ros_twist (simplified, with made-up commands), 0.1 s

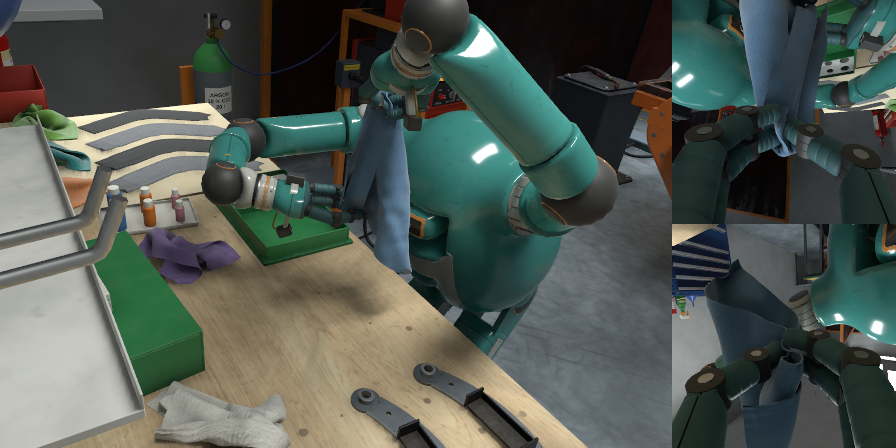R 399 70 181, -78 60 -16, -61 -79 2, 0, tips 0 -6 143, 12 7 145, -12 9 146. L 411 125 389, -39 -63 -67, 85 -53 0, 0, tips 0 6 143, 12 -9 146, -12 -9 145. Base. Camera 978 697 654, -56 -66 -51, -79 61 7

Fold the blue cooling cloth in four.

right_twist: {linear: {x: 0.029, y: -0.036, z: 0.026}, angular: {x: -0.16, y: -0.17, z: -0.23}}
right_gripper: {position: 0.000}
right_thumb: {thumb_x: 0.000, thumb_y: 0.012, thumb_z: 0.002}
right_index: {index_x: 0.000, index_y: 0.000, index_z: 0.000}
right_middle: {middle_x: 0.000, middle_y: 0.000, middle_z: 0.000}
left_twist: {linear: {x: 0.022, y: 0.039, z: -0.007}, angular: {x: 0.04, y: -0.06, z: 0.18}}
left_gripper: {position: 0.000}
left_thumb: {thumb_x: 0.000, thumb_y: 0.000, thumb_z: 0.000}
left_index: {index_x: 0.000, index_y: 0.000, index_z: 0.000}
left_middle: {middle_x: 0.000, middle_y: 0.000, middle_z: 0.000}
cmd_vel: {linear: {x: 0.000, y: 0.000}, angular: {z: 0.00}}
